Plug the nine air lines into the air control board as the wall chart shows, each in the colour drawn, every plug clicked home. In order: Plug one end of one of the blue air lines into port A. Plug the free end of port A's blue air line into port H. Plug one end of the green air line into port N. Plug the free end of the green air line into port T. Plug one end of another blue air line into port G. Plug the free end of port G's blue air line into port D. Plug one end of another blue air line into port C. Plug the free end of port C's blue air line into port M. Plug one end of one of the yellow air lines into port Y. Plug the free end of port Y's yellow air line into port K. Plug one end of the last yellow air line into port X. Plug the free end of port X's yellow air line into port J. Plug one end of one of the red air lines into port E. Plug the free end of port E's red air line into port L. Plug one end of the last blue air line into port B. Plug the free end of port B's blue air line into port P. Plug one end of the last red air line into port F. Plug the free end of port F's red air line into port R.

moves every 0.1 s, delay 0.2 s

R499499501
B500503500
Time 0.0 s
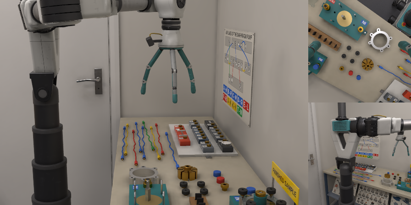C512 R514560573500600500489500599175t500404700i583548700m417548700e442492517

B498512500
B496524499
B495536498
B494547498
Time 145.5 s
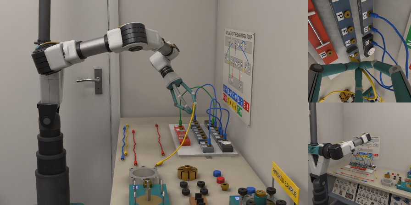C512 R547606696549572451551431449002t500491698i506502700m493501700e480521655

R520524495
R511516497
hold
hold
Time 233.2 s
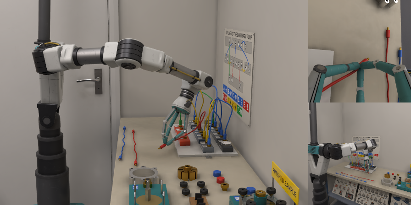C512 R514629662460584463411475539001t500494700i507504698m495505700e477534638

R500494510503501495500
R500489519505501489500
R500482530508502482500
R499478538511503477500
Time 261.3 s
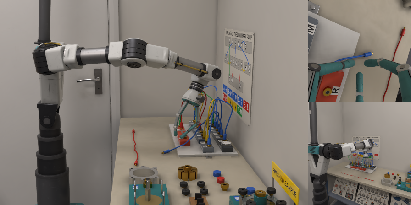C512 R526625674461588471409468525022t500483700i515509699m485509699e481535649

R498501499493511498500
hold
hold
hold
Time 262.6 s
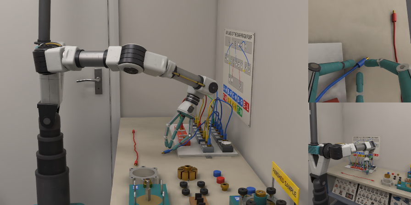C512 R518637667457586473418475552022t500483700i515509699m485509699e479540642

hold
hold
Rt500504500i496497500m508495500
Rt500511499m511494500
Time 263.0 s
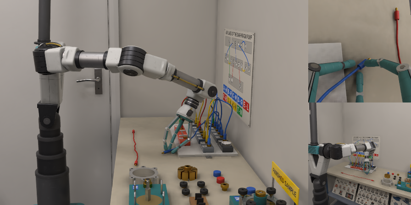C512 R517639667457586473419475553022t500483700i515509699m485509699e479541642

Rt500513499m510494500
Rt500511499i497499500
Rt500507499i495498499m505496498
Rt500503498i493496498m504495496
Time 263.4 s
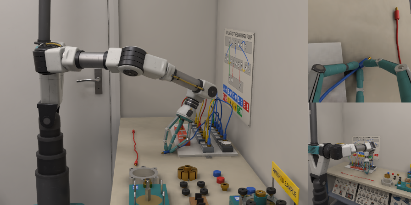C512 R517639667456586473419475553009t500493700i513508700m492506701e479541642

Rt500499497i491495497m504493495
Rt500495497i490494497m503492495
Rt500494497i488494497m504492496
hold
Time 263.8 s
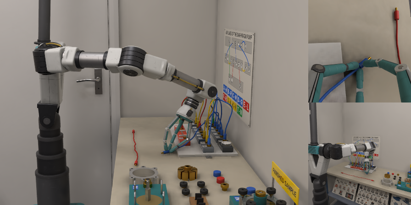C512 R517639667456586473419475553007t500489698i511506699m493502698e479541642

hold
hold
hold
Rt500496503i501501501m496506503
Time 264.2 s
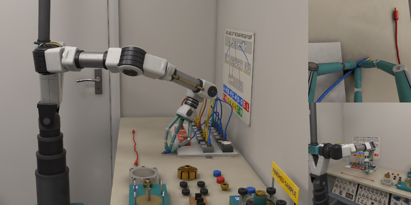C512 R517639667456586473419475553008t500486696i509505699m494499697e479541642

Rt500497503
Rt500499502
Rt500503501
Rt500504500m500501500
Rt500505500
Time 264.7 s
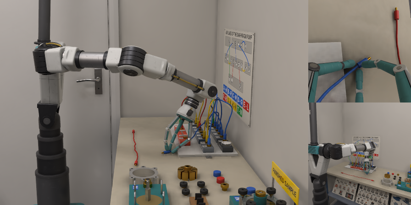C512 R517639667456586473419475553013t500484699i510506699m490505699e479541642

Rt500505500
Rt500505500
Rt500505500
Rt500506500
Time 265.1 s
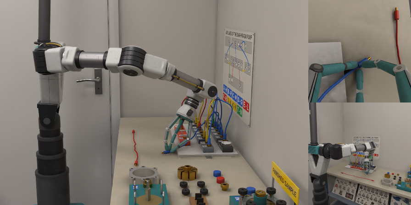C512 R517639667456586473419475553010t500489700i510506699m490506699e479541642

Rt500506499
Rt500506499
Rt500508497i490493496m509494497
hold
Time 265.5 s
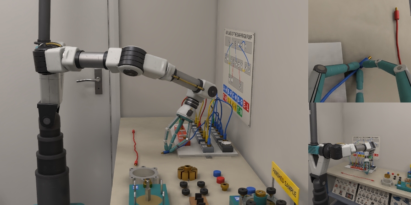C512 R517639667456586473419475553008t500494700i511507700m490506699e479541642

R499497500i489493496m509495497
R501488502t500507497
R503476504500500499500
R504462508502501495500t500506498m506495497e496475494
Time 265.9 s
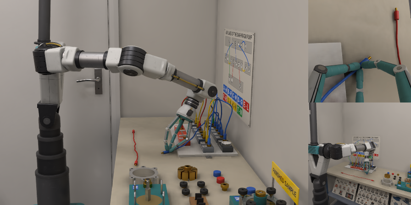C512 R517638667456586473419475553000t500496699i505504698m494504699e479541642

R504453514505501490500t500507498i493495498m507495497e490466484
R503449522510502481500t500501501i501500502m500499501e481462467
R500450530514503474500t500503501i499498502m502498501e471463453
R498454535517505468500t500501500i497497500e463468445
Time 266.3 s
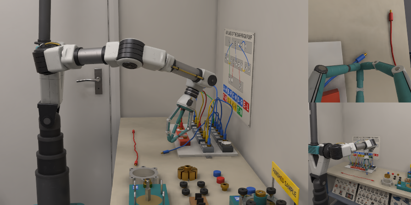C512 R520625671465591478417481552000t500496699i506504699m494504699e476530637

R496459537519505466500t500505498i496496498m504497498e460477445
R496462538521505466500t500519491i478486488m522486488e459485448
R497465539521505467500t500511496i488493495m512493495
R502468541522504467500t500505498i495496498m505496498
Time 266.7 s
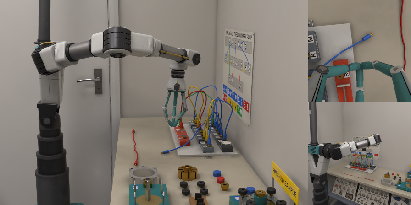C512 R522612684502600498417503555000t500497700i505504699m495503699e464520619

R511474543521504469500i495496498m505497498
R525486543518503474500i495496498
R539498541513502482500t500505498
R549512536508501490500e524510523
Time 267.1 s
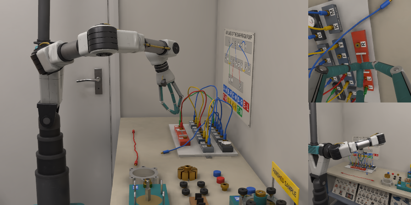C512 R528602699538590520423519562000t500496700i505504700m495504699e456520610

R553520530
R548526524
R540529519t500513495i486491494m514491494
R530529514500500499500t500527487i469482482m531482482
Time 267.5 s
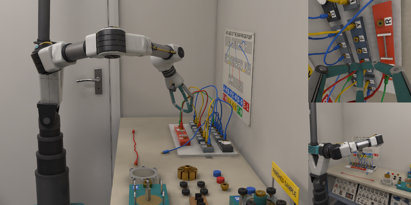C512 R545608710545585526426520564000t500496700i505504700m495504699e465523620

R520525509t500539479i456473469m545474469
R510516505i456473469m544473469
Rm543473470
R500501501
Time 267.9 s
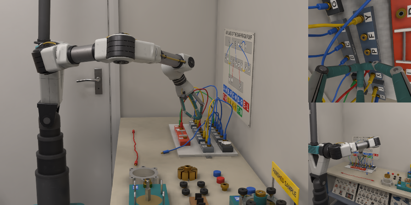C512 R554617714546585526426520564000t500499698i503505699m496504699e470529626

hold
Ri457472470
hold
R493496497t500531484i463475475m538476475
R483492490t500511493i482487489m518488489
R474490479497499505500t500491500i505500499m496501499
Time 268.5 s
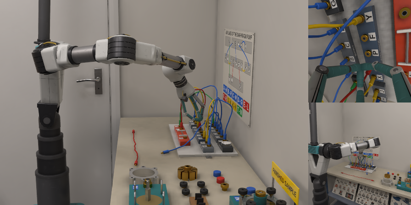C512 R554617714546585526426521564000t500499698i503505699m496504699e470529626

R469491469492499512500t500485502i511504501m489505501e488490484
R470495463486497520500t500488502
R473500461483496526500
R475504461481495531500
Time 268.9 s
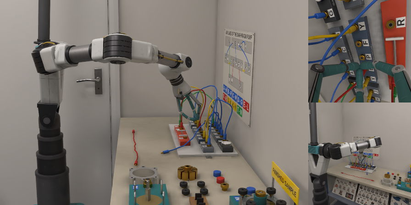C512 R546615706539589522424518562013t500486699i511506699m489506699e466526621

R476506461481495533500
R477508462481495533500
R478510463481496533500
R480514465482496532500
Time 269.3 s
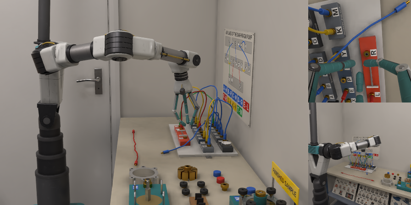C512 R536618691506600503417503555021t500483700i514508700m485509700e471526628

R482517468483496531500
R484519473485496527500
R486518478487497523500
R490513485491498517500
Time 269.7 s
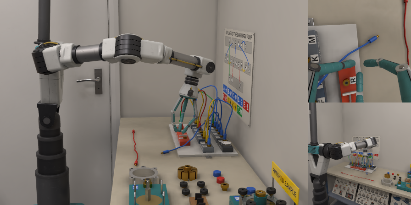C512 R527623677469593482417483553021t500483700i514508700m485509700e479532642

R493507492
R497502497
hold
hold
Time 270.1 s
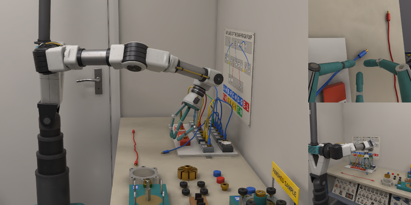C512 R523627672453584473420472553021t500483700i514508700m485509700e482538650

hold
R492508496498499501500
R485517492497498503500
R481526489496498504500
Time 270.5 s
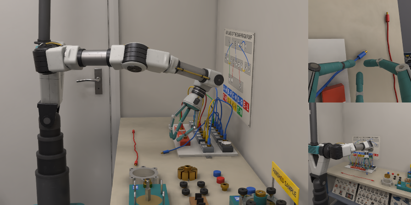C512 R523627671453584473420472553021t500483700i514508700m485509700e482538650

R483529490497499503500
R487527493498499502500
R492521497
R496513499
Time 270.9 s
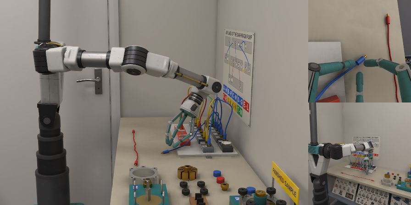C512 R517636667450581469420471552021t500483700i514508700m485509700e481543648

hold
hold
Rt500498501
Rt500497501
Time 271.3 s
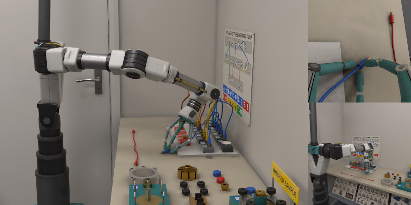C512 R516639667450580468420471552019t500485699i514508700m486509699e481545649

Rm498498500
Rt500507501i497498500m510492500
Rt500509502m507492502
Rm507492502
Rt500505501i497499499m506493500
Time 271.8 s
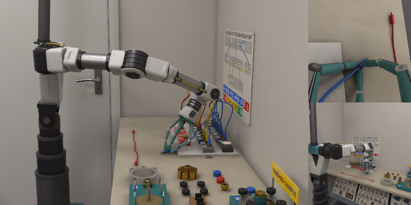C512 R517640667450580468420471552009t500491700i513507700m492505700e481545649

Rt500502499m505493498
Rt500500498m504494496
Rt500495497m500497496
Rt500493497i500500501m497499497
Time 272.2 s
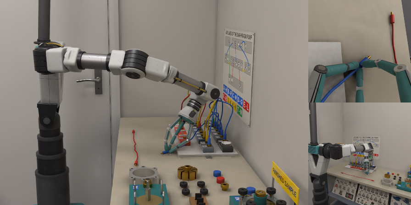C512 R517639667450580468420471552007t500491701i511506699m493503701e481545649

Rt500493498i500500501m498500497
hold
Rt500507503i497499499m501501502
Rt500507503i496498498
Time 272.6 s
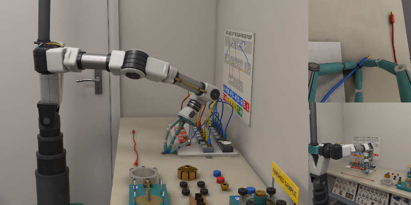C512 R516640667450580468420471552013t500485697i513507700m491503697e481545649

Ri494497498
Ri494497498m502500501
Rt500503500i501500501m503498500
Rt500506500m505497500
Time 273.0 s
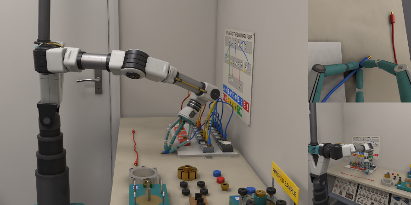C512 R517640667450580468420471552008t500491700i511507699m492505700e481545649

Rt500506499i501500500m506496499
Rt500507499m502498499
Rt500510496i490494496m511492495
hold
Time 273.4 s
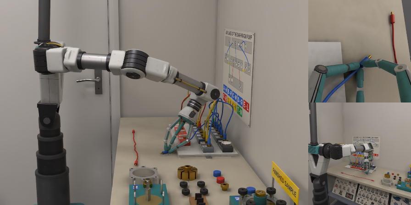C512 R517640667450580468420471552007t500494700i512507699m493506701e481545649

R497499502i490494497
R496491506
R494481510e500489499
R492471515e499480499
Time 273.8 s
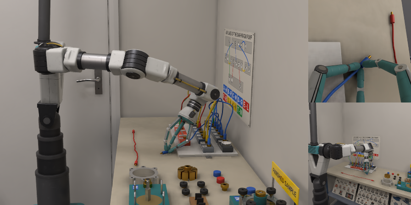C512 R516639667450580468420471552004t500495700i510505699m494506700e481545649

R491466517
R492474513
hold
hold
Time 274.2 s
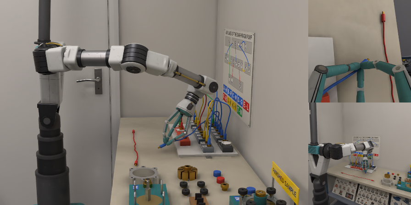C512 R514630672451581468419471552001t500495700i507504698m494506700e481538648

hold
R499498501
hold
hold
R499493505502501494500
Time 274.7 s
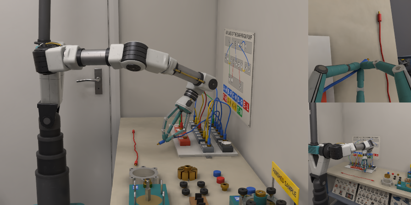C512 R514629672450580468420471552001t500495700i507504698m494506700e481537648

R500487510505501488500
R500478514508501480500
R500474518510501475500
R501469522512501470500
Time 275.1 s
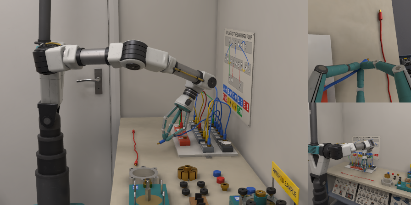C512 R514627674457585471418476552001t500495700i507504698m494506700e478532642

R501467525514502467500
R501465526516502465500
R500466527517502464500
R501467527517502464500
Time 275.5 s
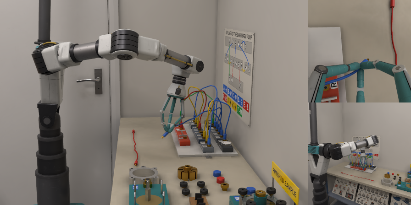C512 R517618682489598484414499551001t500495700i506504698m494506700e468521626

R503468529517502465500
R508472531517501465500e474496472
R516476534517501466500e483498482
R528487535515500471500e498504497
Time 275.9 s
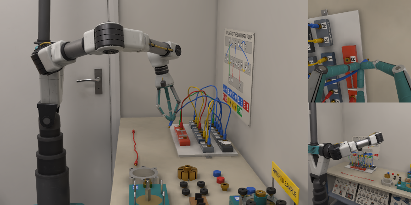C512 R521608692531595503420524555001t500495700i506504698m494506700e457517613

R540498536512500478500e512507510
R549511533507500487500
R553519529
R549525524
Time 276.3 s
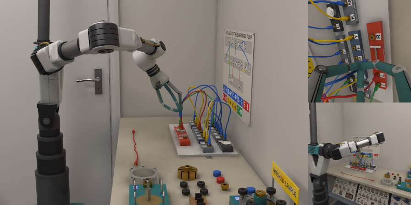C512 R533603704559579517431538561001t500495700i506504698m494506700e460518616

R541528519e525519528
R530528514e519517522
R520525509e513515517
R511517505
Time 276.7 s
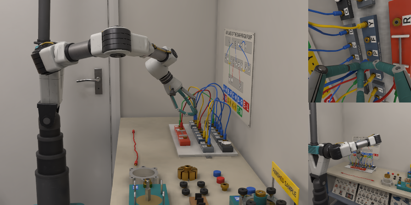C512 R550612712561577518432539562001t500495700i506504698m494506700e469523626

hold
hold
hold
hold
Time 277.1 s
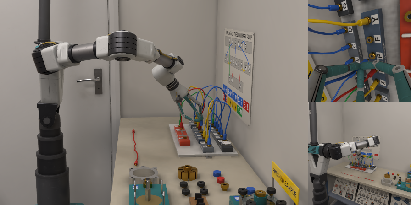C512 R554618714561577518432540562001t500495700i506504698m494506700e471526628

R497503500499500499500
R495506499497500499500
R496508500
R498506503
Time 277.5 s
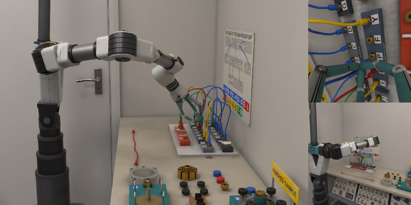C512 R554618713562577518432540562001t500495700i506504698m494506700e471526629

R500505504
R501504503
R500504502
R498505501
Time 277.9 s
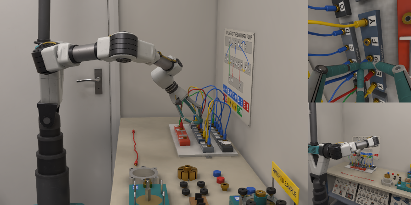C512 R554621714562577516432542561001t500495700i506504698m494506700e472527630

hold
hold
hold
hold
